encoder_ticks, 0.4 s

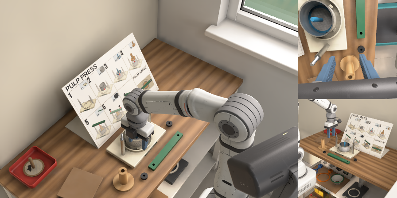R joints 1 0 123 0 57 -92, 429 -8 955, 0 -1 -100, -100 -3 0, 50. Torso joints 382. Base. Camera -70 598 2061, 40 -54 -74, -80 -60 1
2059,2052,3449,2043,2692,999,50,382,0,0,2048

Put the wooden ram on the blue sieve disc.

1916,2068,3457,2048,2672,1139,50,382,0,0,2048
